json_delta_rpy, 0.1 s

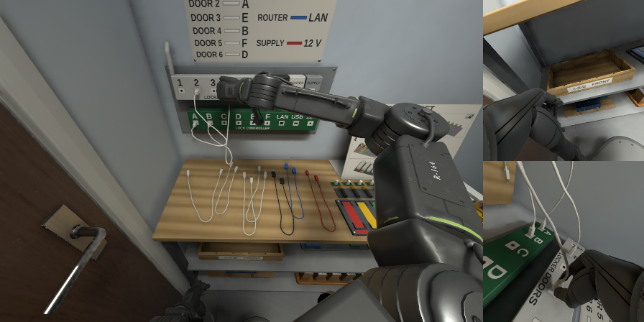R 660 -227 1153, 89 -40 -20, 41 91 1, 0, tips 12 29 103, 14 47 105, 6 38 52, -8 36 47, -18 35 43. L 262 18 662, -23 -32 -92, -97 13 20, 81, tips 13 10 103, 18 -89 104, 3 -90 105, -11 -90 102, -24 -88 86. Base. Head -24 40. Camera 123 -33 1327, 70 -31 -64, -41 -91 0

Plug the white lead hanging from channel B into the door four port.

{"right": {"position": {"x": -1.2, "y": 1.3, "z": 0.4}, "thumb": {"thumb_x": -0.9, "thumb_y": -6.6, "thumb_z": 4.7}, "index": {"index_x": -1.7, "index_y": 6.9, "index_z": 5.4}}}
